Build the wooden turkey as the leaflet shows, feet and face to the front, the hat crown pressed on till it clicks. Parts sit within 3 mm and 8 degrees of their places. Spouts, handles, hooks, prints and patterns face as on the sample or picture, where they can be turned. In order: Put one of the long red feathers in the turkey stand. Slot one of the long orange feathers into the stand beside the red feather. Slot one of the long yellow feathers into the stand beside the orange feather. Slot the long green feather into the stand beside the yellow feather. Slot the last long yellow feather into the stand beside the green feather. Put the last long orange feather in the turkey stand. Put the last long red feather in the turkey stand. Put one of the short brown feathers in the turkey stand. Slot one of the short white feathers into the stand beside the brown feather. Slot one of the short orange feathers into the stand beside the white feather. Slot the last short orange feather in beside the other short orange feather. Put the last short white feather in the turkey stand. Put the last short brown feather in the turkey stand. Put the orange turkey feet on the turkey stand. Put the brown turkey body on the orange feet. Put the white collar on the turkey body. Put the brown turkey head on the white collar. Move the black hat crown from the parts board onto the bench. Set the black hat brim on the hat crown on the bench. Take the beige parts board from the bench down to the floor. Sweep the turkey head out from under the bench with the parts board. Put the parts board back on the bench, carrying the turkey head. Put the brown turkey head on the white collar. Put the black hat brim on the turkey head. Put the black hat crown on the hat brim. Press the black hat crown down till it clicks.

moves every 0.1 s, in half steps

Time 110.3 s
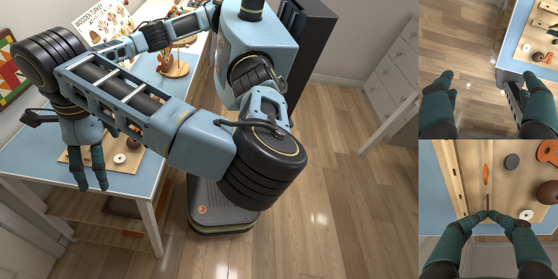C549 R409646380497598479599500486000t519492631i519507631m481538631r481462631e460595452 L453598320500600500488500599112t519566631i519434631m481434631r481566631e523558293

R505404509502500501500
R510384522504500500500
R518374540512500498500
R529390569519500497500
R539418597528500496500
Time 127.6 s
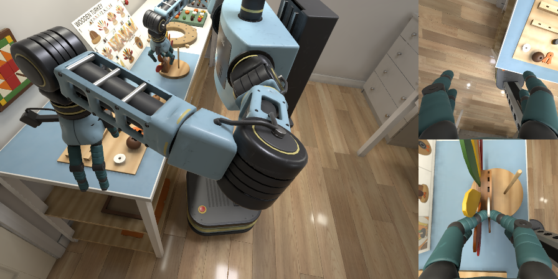C549 R457642499503590543599502488000t519493631i519509631m481538631r481462631e495576538 L453598320500600500488500599112t519566631i519434631m481434631r481566631e523558293

Rt500493500i500508499
Rt500491500i500507498
Rt500497500i500509499
Rt500502500i500513501
Rt500507501i500512502
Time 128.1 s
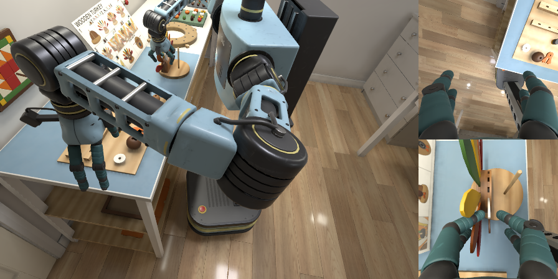C549 R457642499503590543599502488019t519488631i519523630m481538631r481462631e495576539 L453598321500600500488500599112t519566631i519434631m481434631r481566631e523558293

Ri500508501
Rt500502500
Rt500499499i500502500
hold
Rt500499500
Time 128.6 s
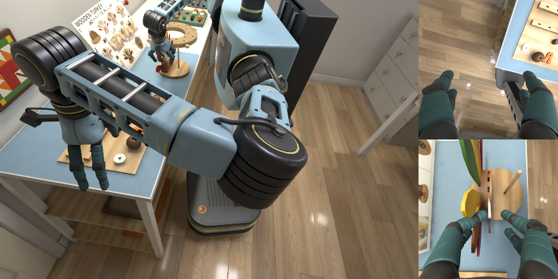C549 R457642499503590543599502488022t519491631i519529631m481538631r481462631e495576538 L453598321500600500488500599112t519566631i519434631m481434631r481566631e523558293

Ri500501500
hold
hold
hold
hold
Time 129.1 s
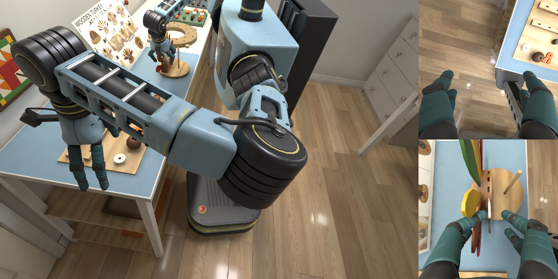C549 R457642499503590543599502488023t519491631i519530631m481538631r481462631e495576538 L453598321500600500488500599112t519566631i519434631m481434631r481566631e523558293

R500480489e488488493
R498462475e477478488
R497440462
R494432452
R483432437497500501500
